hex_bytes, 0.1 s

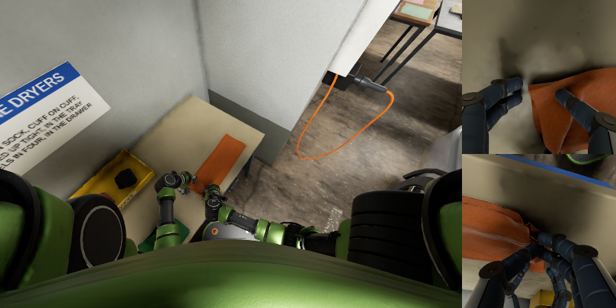R -134 928 231, -37 90 23, -29 13 -95, 0, tips 0 -5 145, 12 7 147, -12 6 147. L -236 947 272, 4 100 0, 63 -3 77, 42, tips 0 30 146, 12 -29 146, -12 -29 146. Base. Head 0 63. Camera 1784, 0 89 45, 100 0 0

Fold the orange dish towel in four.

800800800800800800FFF800800800800800800800800800800800800800800800BBA8007F380080080D7FF800800800800800800800800
